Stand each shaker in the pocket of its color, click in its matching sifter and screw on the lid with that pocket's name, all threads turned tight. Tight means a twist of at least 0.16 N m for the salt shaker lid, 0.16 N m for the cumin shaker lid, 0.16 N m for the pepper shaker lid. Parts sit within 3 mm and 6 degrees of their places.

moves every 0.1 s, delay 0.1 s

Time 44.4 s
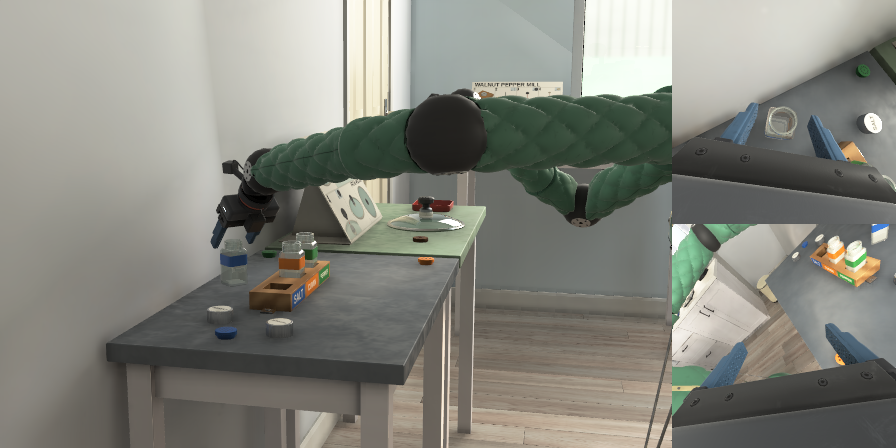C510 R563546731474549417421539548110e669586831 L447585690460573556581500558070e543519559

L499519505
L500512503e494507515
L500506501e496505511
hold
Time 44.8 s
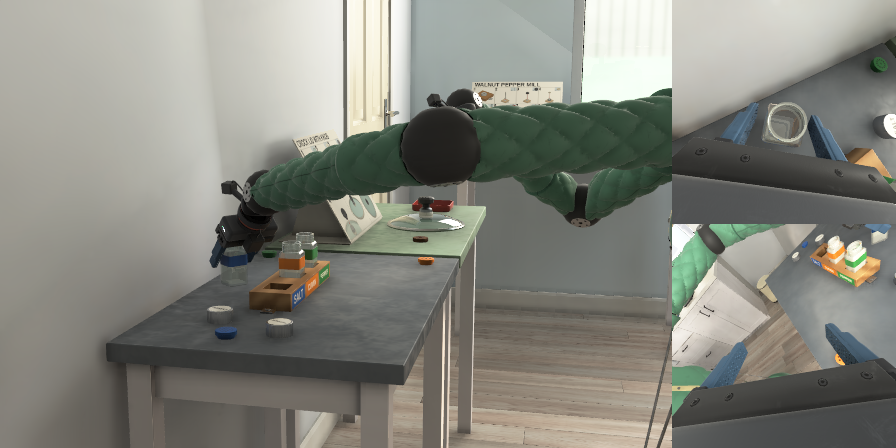C510 R563545731474549417421539548110e669586831 L446595692460573555581499559070e542523563

hold
hold
L502499500499500500460
L502499500499500500460
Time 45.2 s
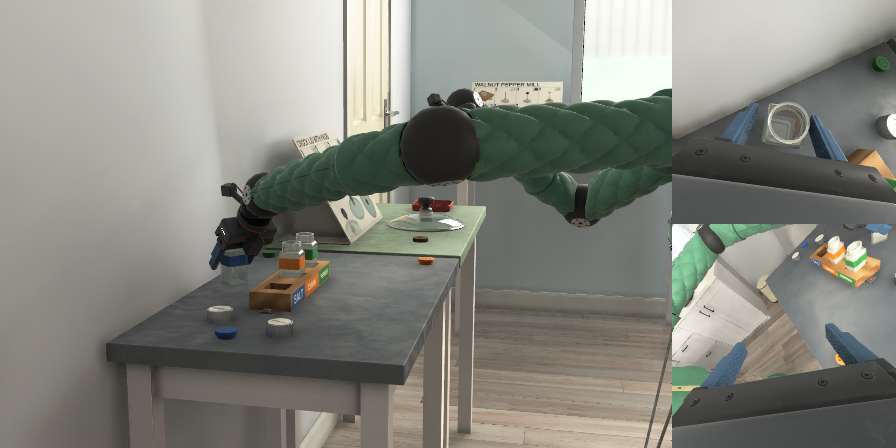C510 R563545731474549417421539548110e669586831 L445596692460573556581500559070e542523563

L501498501500500500460
L501498501500500500460
L501498500500500500490
L502498500500500501490
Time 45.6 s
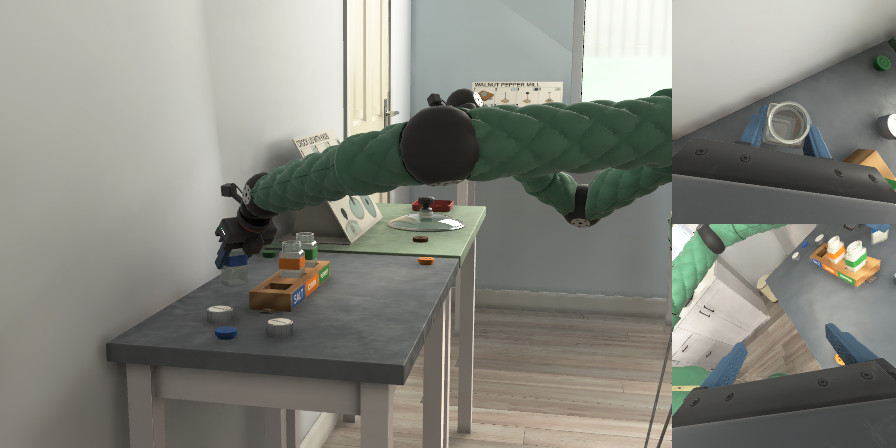C510 R563545731474549417421539548110e669586831 L445596692460573555581500559043e542523563

L502498500500500501490
L502498500500500500500
hold
hold
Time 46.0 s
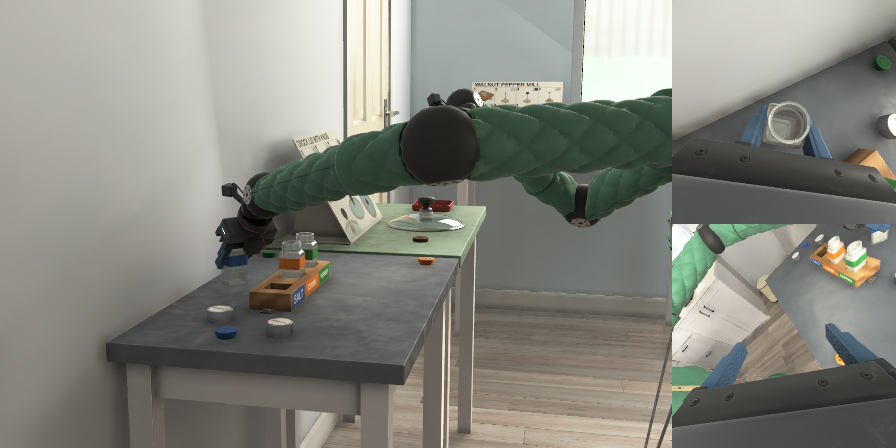C510 R563545731474549417421539548110e669586831 L445596692460573555581500559043e542523563

hold
hold
L501489501500499500500
L501478499500498500500
L504463494500492501500
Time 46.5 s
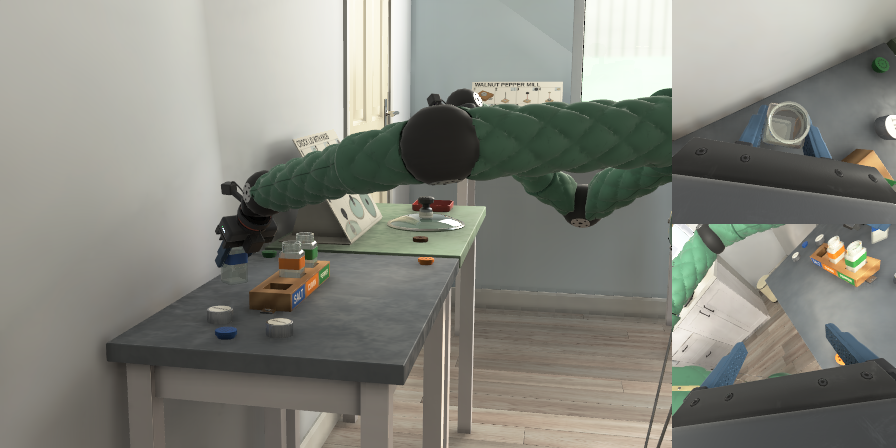C510 R563546731474549417421539548110e669586831 L445593692460573555580500560043e542523563

L508454487500486501500
L514453476500483500500
L520461466500482499500e512481476
L525473459500482500500e515487471
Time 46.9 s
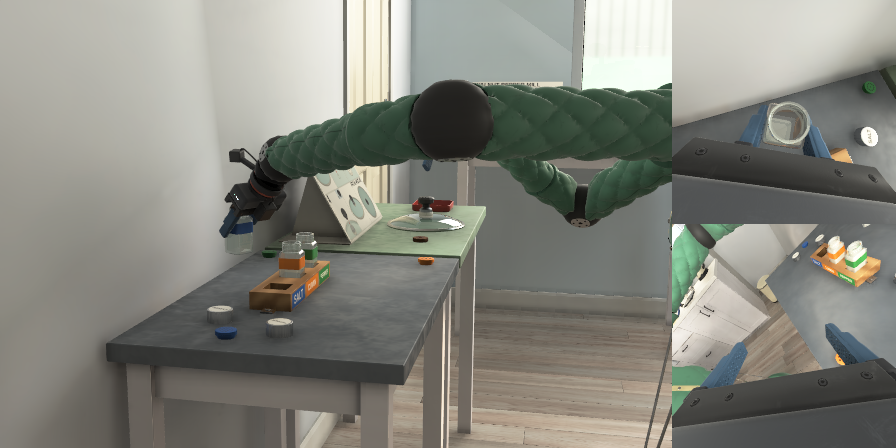C510 R563545731474549417421539547110e669586831 L449576684449573546567500575043e545514556

L528482455500482500500e517496468
L529494452500482500500e517503470
L529503451499481499500e518505470
L527516456499482499500e514509478
